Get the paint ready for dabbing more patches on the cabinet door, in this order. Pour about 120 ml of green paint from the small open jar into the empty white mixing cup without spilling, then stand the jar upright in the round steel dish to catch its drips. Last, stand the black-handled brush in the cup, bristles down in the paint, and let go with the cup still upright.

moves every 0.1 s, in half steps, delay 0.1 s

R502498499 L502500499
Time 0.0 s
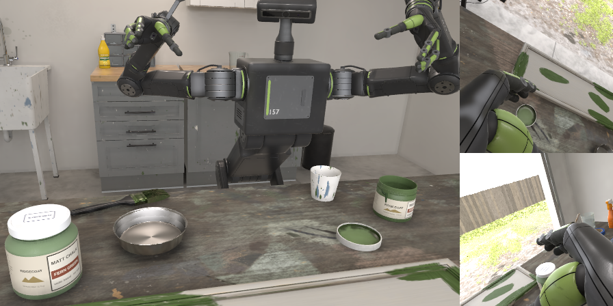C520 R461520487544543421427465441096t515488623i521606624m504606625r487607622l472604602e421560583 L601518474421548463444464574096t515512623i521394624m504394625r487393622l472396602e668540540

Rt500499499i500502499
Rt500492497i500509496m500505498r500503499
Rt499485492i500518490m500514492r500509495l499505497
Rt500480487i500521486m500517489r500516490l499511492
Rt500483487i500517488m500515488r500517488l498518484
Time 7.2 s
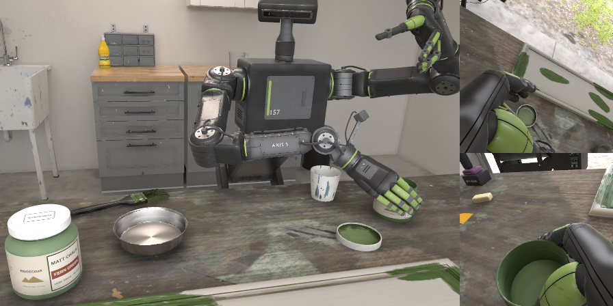C520 R611601462570564530539500408096t515485622i521606624m504605625r488605622l472603602e492584485 L601518473420548463444464574096t515512623i521394624m504394625r487393622l472396602e668540540

Rr500495500l500504498
Rm500495500r500495500
Rm500495500r500494500
Rm500495500r500495500
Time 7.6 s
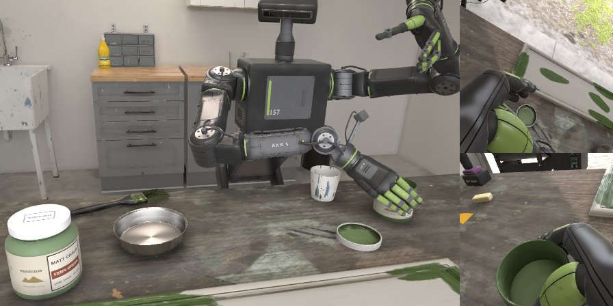C520 R611601462570564530539500408096t515483621i521607624m504599625r488598621l472607601e492584485 L601518473420548463444464574096t515512623i521394624m504394625r487393622l472396602e668540540

Rm500495500r500495500
Rm500495500r500495500
Rt500509503i500496501m500499500r500502500l500498501
Rt500521506i500491503m500497500
Rt500531506i500486504m500494500
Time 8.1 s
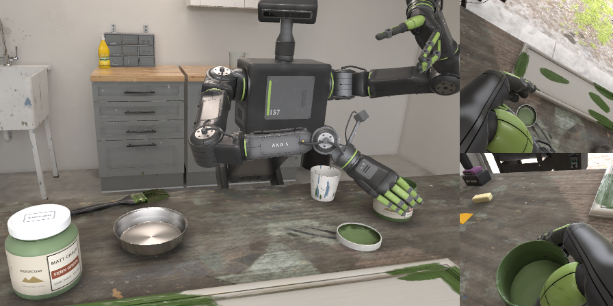C520 R611601462570564530539500408096t515484622i521606624m504594625r488593621l472606601e492584485 L601518473420548463444464574096t515512623i521394624m504394625r487393622l472396602e668540540

Rt501533506i499485504m500491500r500499500
Rt501530505r500496500l500501499
Ri499484504m500489500r500497500
Ri499486504r500499500
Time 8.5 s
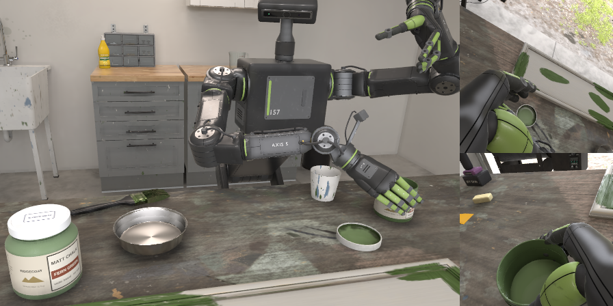C520 R611601462570564530539500408094t515490624i521604625m504596625r488595621l472605602e492584485 L601518473420548463444464574096t515512623i521394624m504394625r487393622l472396602e668540540

Rm500488499r500501500
R498496501
R498490501e500488496
R494476501500498500500t500525503r500499500
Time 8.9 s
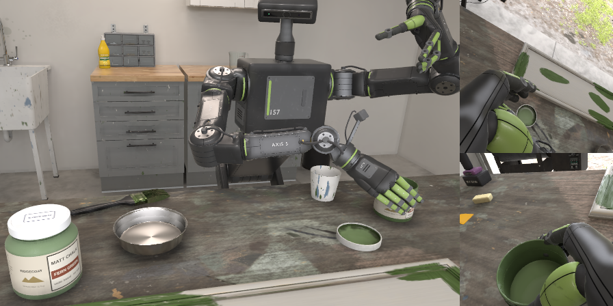C520 R611601462570565530539500408093t515492624i521605625m504595626r488595621l472606601e492584485 L601518473420548463444464574096t515512623i521394624m504394625r487393622l472396602e668540540

R486458502500496500500
R472444501498492501500
R456434500496488502500i499484503
R443436499495482502500
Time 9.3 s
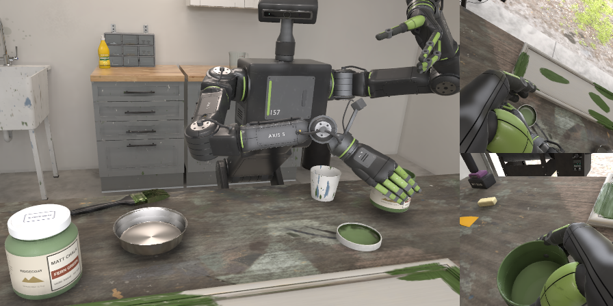C520 R607593462568565532543500410089t514494624i521604625m503594626r488594621l472606601e490579484 L601518473420548463444464574096t515512623i521394624m504394625r487393622l472396602e668540540

R434442499494478505500i499486503r500501500
R427452498494476505500
R421462500494474505500
R417472500494474505500t502524504i499487503m501491500r500499500
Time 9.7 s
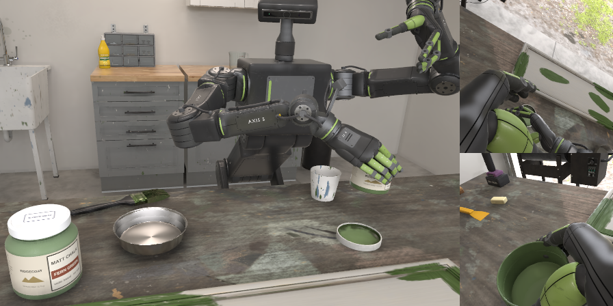C520 R592582462560569540557497418090t514493624i521602625m503593626r488595621l472606601e479571483 L601518473420548463444464574096t515512623i521394624m504394625r487393622l472396602e668540540

R414478499494472505500e446488516
R416490498494472505500
R423502499493476503500
R435520501494478505500i499487503m501491499r500501500
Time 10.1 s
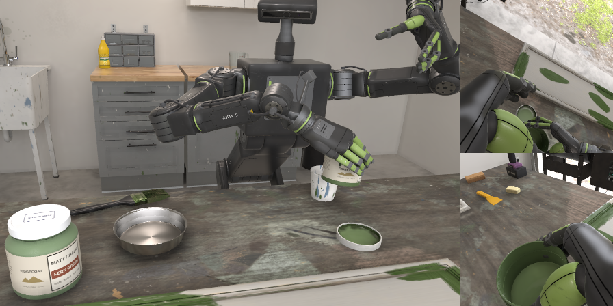C520 R574579462549573547572496431092t514490624i521602625m504593626r488594621l472606601e468569487 L601518473420548463444464574096t515512623i521394624m504394625r487393622l472396602e668540540

R447532500495482504500
R465534500497488503500
R478528501498492501500
R487514501498496501500
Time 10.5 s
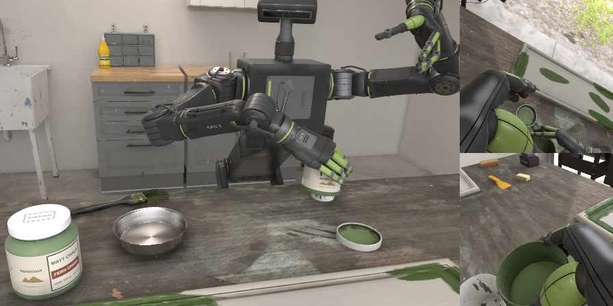C520 R564586462542576550580495440092t514491624i520602625m504594626r488595621l472606601e462573490 L601518473420548463444464574096t515512623i521394624m504394625r487393622l472396602e668540540

R495504502t502525504r500499500
hold
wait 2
Rr500501500
hold
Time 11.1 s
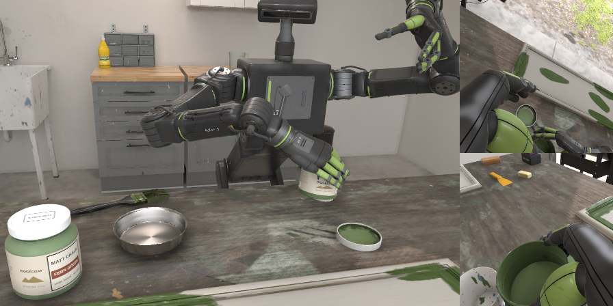C520 R563588462541576550580495440091t515491624i520603625m504594626r488594621l472606601e461574491 L601518473420548463444464574096t515512623i521394624m504394625r487393622l472396602e668540540

R501496502
hold
Rt500524504r500499500
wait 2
R500494504495500502500
R501490506489500505500r500501500
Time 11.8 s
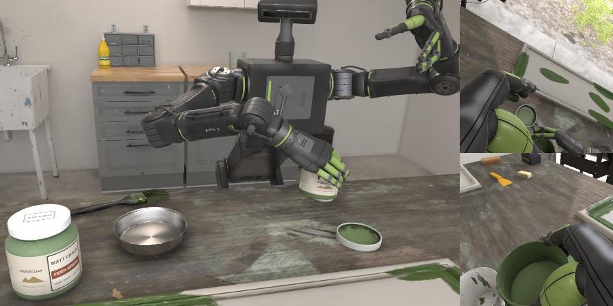C520 R563588462541576550580495440093t514490624i520603625m504594626r488594621l472606601e461574491 L601518473420548463444464574096t515512623i521394624m504394625r487393622l472396602e668540540

R501484513481500506500
R503482516475500509500
R505482520472500510500
R505482522470500511500t501525504r500499500
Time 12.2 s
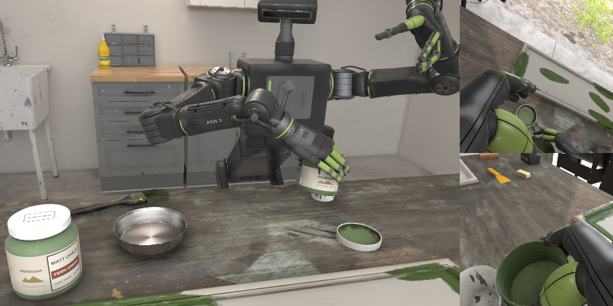C520 R563586463537584540580492441093t514490624i520603625m504594626r488595621l472606601e460571491 L601518473420548463444464574096t515512623i521394624m504394625r487393622l472396602e668540540

R509484525471500513500
R509484525471500513500
R509484525470500511500
R507486525470500511500r500501500
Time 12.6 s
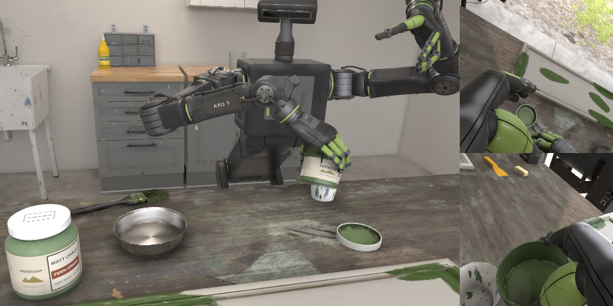C520 R565583467529593520581487443091t514492624i520602625m504594626r488594621l472606601e460566490 L601518473420548463444464574096t515512623i521394624m504394625r487393622l472396602e668540540

R509486525472500510500e510474493
R507488521474500510500e510472493
R505492515476500511500e512480492
R502498510480500509500m500490500r500499500
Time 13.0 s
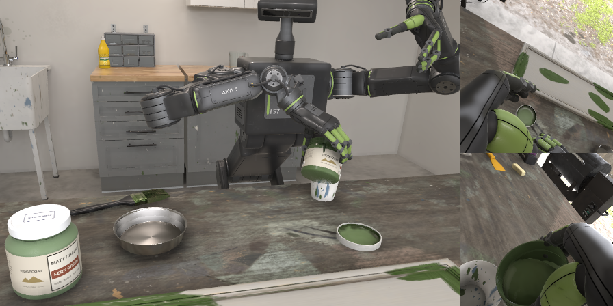C520 R566581471522598500582481447091t515492624i520602625m504594626r488595621l472606601e462560488 L601518473420548463444464574096t515512623i521394624m504394625r487393622l472396602e668540541

R501496506485498507500 L499496503
R500498504489498505500
R500498504489500505500
R500498504490500502500i500486503r500501500
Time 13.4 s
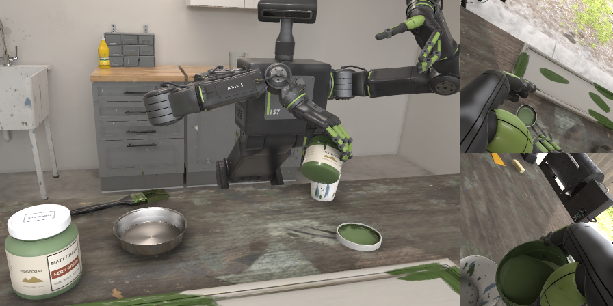C520 R567582472516598489584480449091t515492624i520602625m504593626r488594621l472606601e464559487 L601518473420548463444464574096t515512623i521394624m504394625r487393622l472396602e668540540

R500498504492500501500
R500498504493500503500
R500496504491500504500
R500498504491500504500t500523504m500492499r500499500
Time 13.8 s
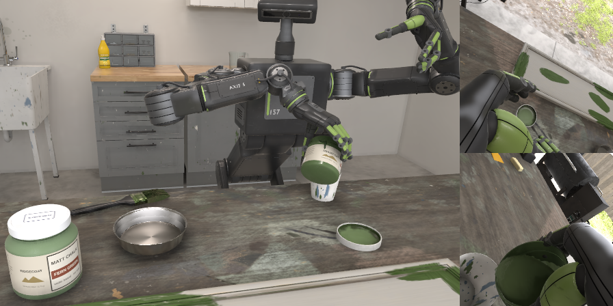C520 R567582472514597482584479451091t515491624i521602625m504593627r488595621l472606601e465559487 L601518473420548463444464574096t515512623i521394624m504394625r487393622l472396602e668540540

R500498504491500504500
R500498504491500504500
R500496504491500504500
R501496506493500503500r500501500
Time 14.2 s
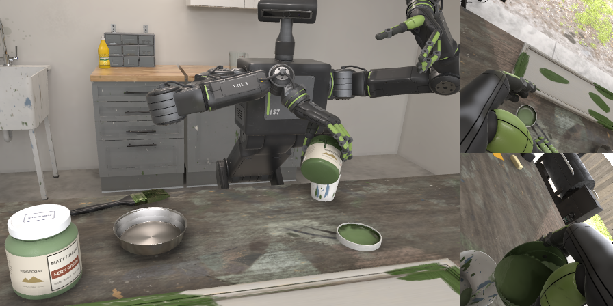C520 R567582472511596476585478452093t515489623i521602625m504593626r488594621l472606601e466558486 L601518473420548463444464574096t515512623i521394624m504394625r487393622l472396602e668540540

R501496506492500501500
R500498504490500502500
R498498505491500504500
R500496504491500504500r500499500
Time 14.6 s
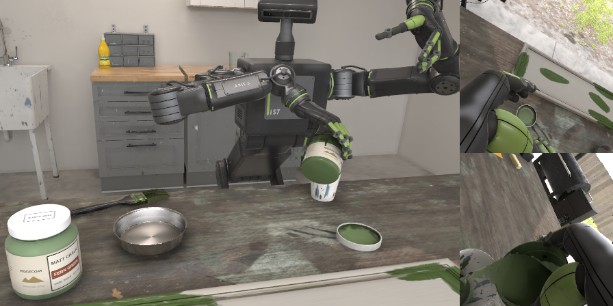C520 R567582473510595470585477453093t515489623i521602625m504593626r488595621l472606601e467558486 L601518473420548463444464574096t515512623i521394624m504394625r487393622l472396602e668540540

R500496504491500504500
R500496504493500503500
R501498506493500503500
R501498506490500502500r500501500
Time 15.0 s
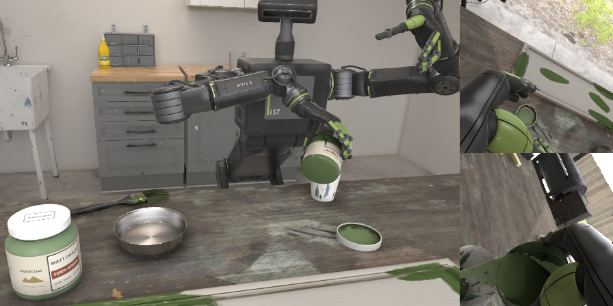C520 R567582473507593464586476455093t515489623i521602625m504593626r488594621l472606601e469557485 L601518473420548463444464574096t515512623i521394624m504394625r487393622l472396602e668540540

R500498504491500504500
R500496504493500503500
R500496504495500502500
R499498503496500502500t500524504i500487503r500499500
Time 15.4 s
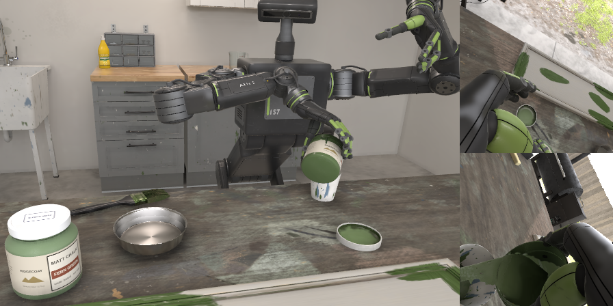C520 R567582474505591459587476456093t515489623i521602625m504593626r488595621l472606601e470557485 L601518473420548463444464574096t515512623i521394624m504394625r487393622l472396602e668540540

R499498503
hold
hold
Rr500501500
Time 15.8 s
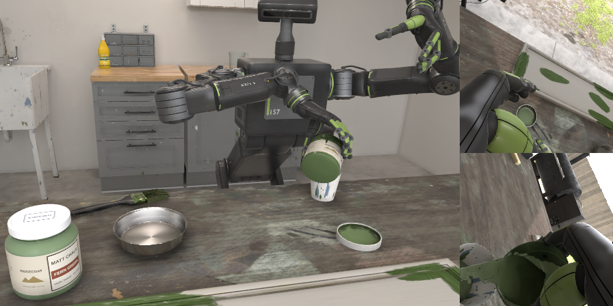C520 R568583474504590457587476456091t515491624i521601626m504593626r488594621l472606601e471556484 L601518473420548463444464574096t515512623i521394624m504394625r487393622l472396602e668540540

hold
hold
hold
Rr500499500
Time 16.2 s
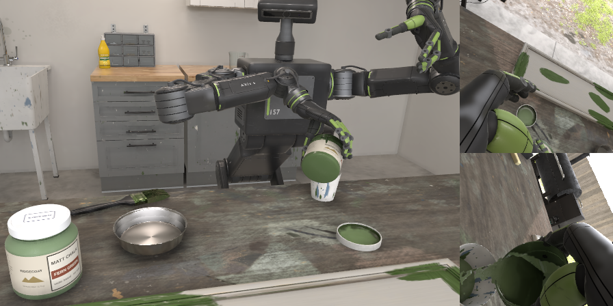C520 R568583474504590458587476457091t515491624i521601626m504593626r488595621l472606601e471556484 L601518473420548463444464574096t515512623i521394624m504394625r487393622l472396602e668540540

hold
R496498502
hold
Rr500501500
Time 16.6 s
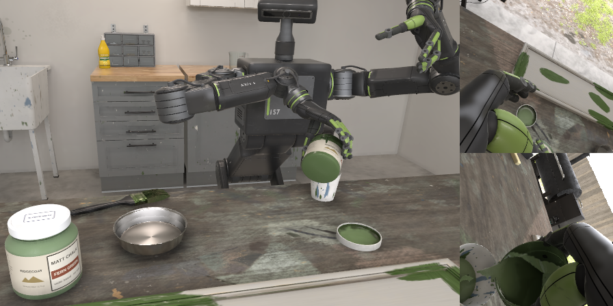C520 R567583474504590458587476456091t515491624i521601626m504593626r488594621l472606601e471556484 L601518473420548463444464574096t515512623i521394624m504394625r487393622l472396602e668540540

hold
hold
hold
Rr500499500
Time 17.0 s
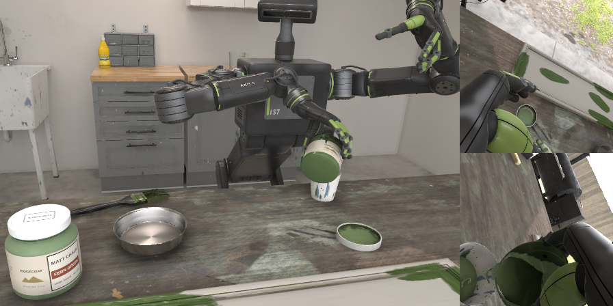C520 R567583474504590458587476457091t515491624i521601626m504593626r488595621l472606601e471557485 L601518473420548463444464574096t515512623i521394624m504394625r487393622l472396602e668540540

hold
hold
R499496503
R499496503498500501500r500501500
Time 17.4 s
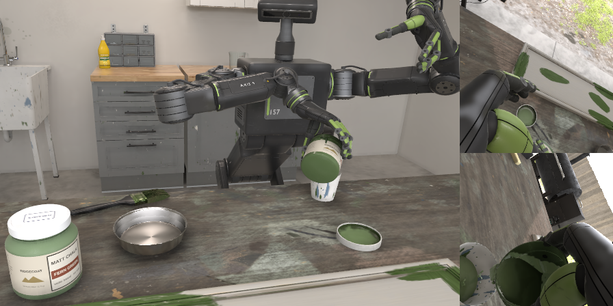C520 R567583474504590458587476456091t515491624i521601626m504593626r488594621l472606601e471557485 L601518473420548463444464574096t515512623i521394624m504394625r487393622l472396602e668540540

hold
R499496503498500501500
hold
Rr500499500
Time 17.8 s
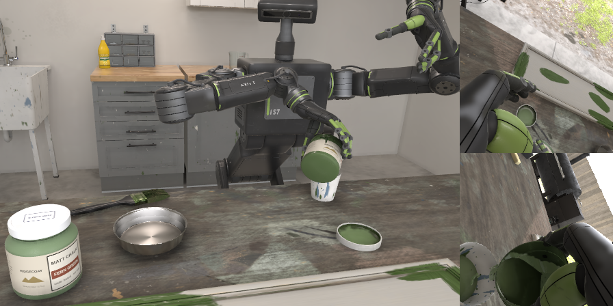C520 R567582474503590457587476457091t515491624i521601626m504593626r488595621l472606601e471556484 L601518473420548463444464574096t515512623i521394624m504394625r487393622l472396602e668540540

hold
hold
hold
Rr500501500
